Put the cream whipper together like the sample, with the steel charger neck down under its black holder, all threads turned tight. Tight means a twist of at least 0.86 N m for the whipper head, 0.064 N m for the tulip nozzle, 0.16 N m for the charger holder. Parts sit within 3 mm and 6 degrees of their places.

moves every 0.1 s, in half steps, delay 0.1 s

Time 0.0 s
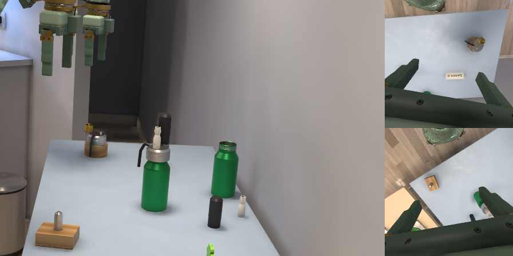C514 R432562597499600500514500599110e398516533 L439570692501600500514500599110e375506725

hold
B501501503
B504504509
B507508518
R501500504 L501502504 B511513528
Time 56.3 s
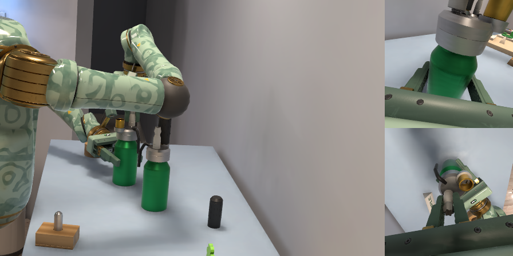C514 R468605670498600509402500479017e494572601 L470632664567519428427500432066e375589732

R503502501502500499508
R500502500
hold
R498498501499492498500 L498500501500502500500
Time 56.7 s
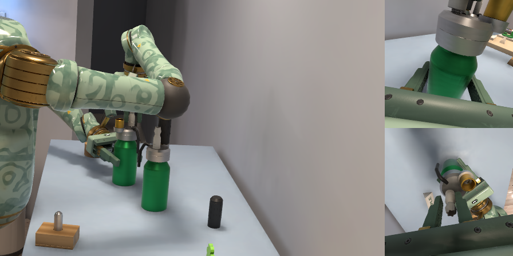C514 R468606670498600509402500479025e494572601 L470632664567519428427500432066e375589732

R497498499499450498500 L498500501500504500500
R497498499497406499500 L498500501500508500500
R499498498497388499500 L498500501500510500500e521480499
R499498498497384499500 L500500500500510500500
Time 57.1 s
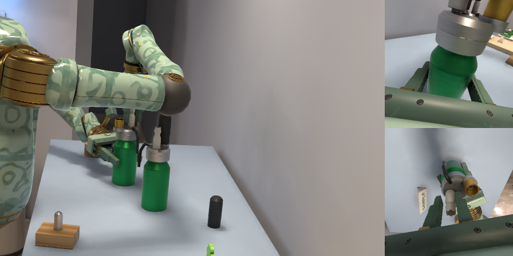C514 R468606670496600507417501445025e495569600 L470632664565519426425500434066e376588732

R499500496499384498500 L500500500500510500500
R499500496499384498500 L499500498500510500500
R501498496499382498500 L499500498500510500500
R501498497499384498500 L499500498500512500500
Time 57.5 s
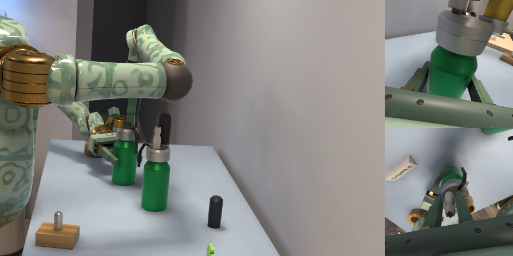C514 R468606669493600501492500400025e495561601 L469632664559519421420500440066e380584732

R501498497501384497500e494472508 L499500498500512500500
R501498497501384497500 L499500498500510500500
R501500497501384497500 L499500496500510500500
R501500497501382497500 L499500496502510499500
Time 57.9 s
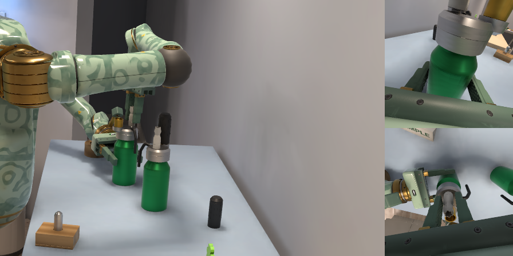C514 R468606669495600496565500424025e494554603 L469632664552519417415500447066e384582731

R501498497501384497500 L499500498502510499500
R501498497500384500500 L499500498500510500500
R502498499500384500500e499484496 L497500499500510500500
R502498499502384499500 L497500499502510499500
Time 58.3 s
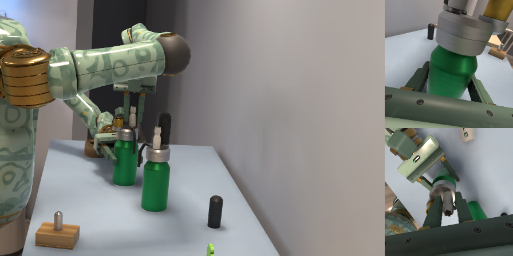C514 R469606669501600495599500515025e492547603 L469632664545519413411500454066e387581730

R502500499500384500500 L499500498502510499500
R500498500501384502500 L499500498502510499500
R497498499501384502500 L497500499500510500500
R499498498500384500500 L497500499500510500500
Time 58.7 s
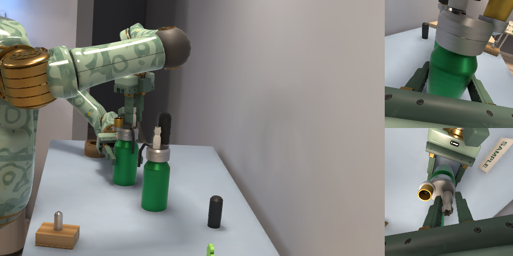C514 R469606669503600498550500586025e492544602 L469632664538519409408500461066e390580729

R500500500498384501500 L497500499502510499500
R498500501498382501500 L497500499502512499500
R497500499498384501500 L497500499500512500500
R499498496496384501500e501494497 L499500498500510500500
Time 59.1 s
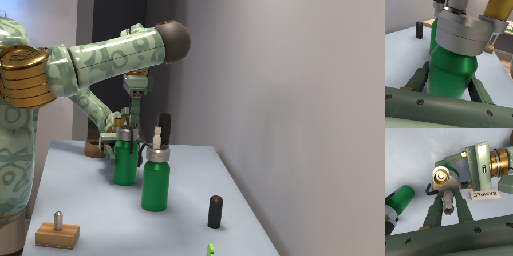C514 R469606669502600501463500593025e492540601 L468631664530519406405500469066e393580727

R499498498496384501500 L499500498502510499500
R499500498498392501487 L499500498502510499500
R499500498498434501500
R499498498498478501500
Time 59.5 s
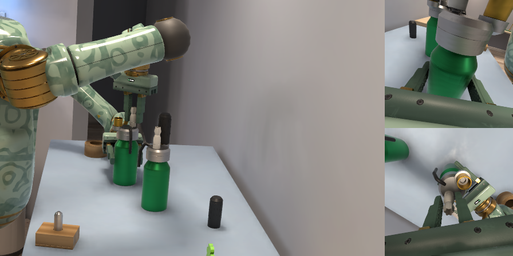C514 R469606668501600500409500541025e492539600 L468631664523519405403500476066e397580724

R500498500500496500500
R500498500500508500500
R500500500500548500500 L499500498500496500500
R500500500502588499500 L500500500500492500500
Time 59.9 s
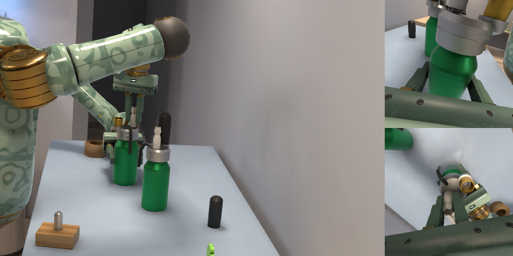C514 R469606668500600500403500524017e491539600 L468631663522519404403500478066e397580724

R498500501502604499500 L500500500502490499500
R500500500502608499500 L500500500502490499500
R500500500503608501500 L500500500500490500500e492496509
R500500500503608501500 L502500499500490500500
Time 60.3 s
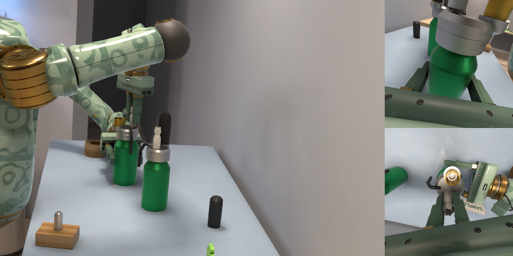C514 R469606668501600500445501584017e492540601 L468631664529519406404500471066e394580726

R500500500503610501500 L500500500502490499500
R499500503503610501500 L500500500502490499500
R499500503502608499500e506520498 L500500500500492500500
R499500503502608499500 L500500500500492500500
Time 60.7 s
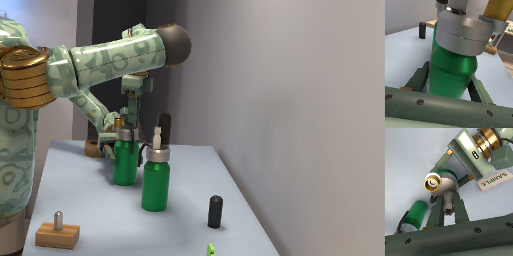C514 R469606668500600500526500596017e493543601 L469632664536519409407500463066e391580728

R501500502503608501500 L499500498500490500500
R499500503503608501500 L499500498500490500500
R499500503502608499500 L499500498500490500500
R501500502502608499500 L499500498502492499500
